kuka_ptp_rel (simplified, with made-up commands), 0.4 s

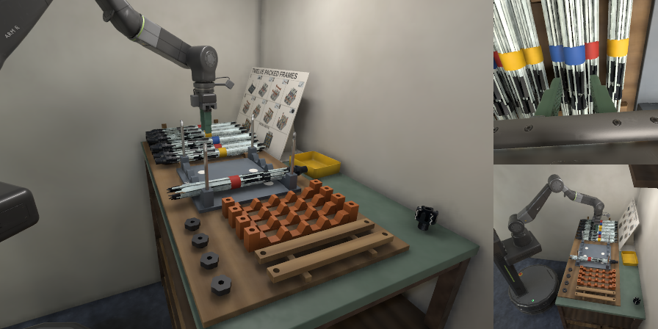R joints 18 60 54 0 66 27, 665 -264 104, 0 0 -100, -70 -72 1, 37. Torso joints 443. Base. Camera -151 -734 343, 87 34 -37, 37 -93 1

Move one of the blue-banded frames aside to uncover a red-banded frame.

PTP_REL {A1 -0.10, A2 0.71, A3 0.07, A4 -0.01, A5 -0.77, A6 0.11}
